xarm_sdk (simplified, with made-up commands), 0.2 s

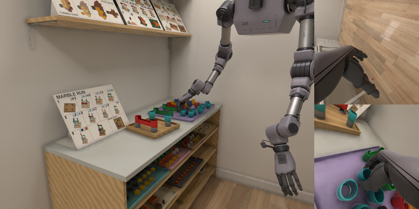R 161 -452 783, 0 0 -100, 76 -65 0, 36, tips 15 21 125, 23 72 126, 5 73 125, -11 40 66, -27 37 59. L 323 352 661, -40 37 -84, -91 -28 31, 96, tips 15 12 123, 26 -105 124, 5 -106 125, -16 -106 122, -40 -102 103. Base. Camera 1304 647 1224, -61 -75 -24, -78 63 0
right.set_servo_cartesian([160.9, -452.2, 783.0, -179.9, 0.0, 49.1])
right.set_gripper_position(320)
right.move_thumb(15.2, 21.0, 124.7)
right.move_index(22.7, 71.7, 125.8)
right.move_middle(5.0, 72.7, 125.2)
right.move_ring(-11.3, 39.6, 65.8)
right.move_little(-27.0, 37.2, 59.0)
left.set_servo_cartesian([322.9, 352.1, 661.2, 160.0, 26.4, -82.4])
left.set_gripper_position(850)
left.move_thumb(15.0, 12.0, 123.1)
left.move_index(25.9, -105.4, 124.4)
left.move_middle(5.0, -106.2, 125.3)
left.move_ring(-16.1, -106.3, 121.7)
left.move_little(-39.7, -102.0, 103.2)
base.move(0.0, 0.0, 0.0)

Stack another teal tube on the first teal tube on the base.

right.set_servo_cartesian([160.7, -452.4, 783.2, -179.9, 0.0, 49.1])
right.set_gripper_position(176)
right.move_thumb(15.2, 21.0, 123.7)
right.move_index(22.7, 69.7, 125.8)
right.move_middle(5.0, 67.7, 125.2)
right.move_ring(-11.4, 39.6, 65.8)
right.move_little(-27.3, 37.1, 59.1)
left.set_servo_cartesian([323.0, 352.1, 661.2, 160.0, 26.4, -82.3])
base.move(0.2, 0.0, 0.0)
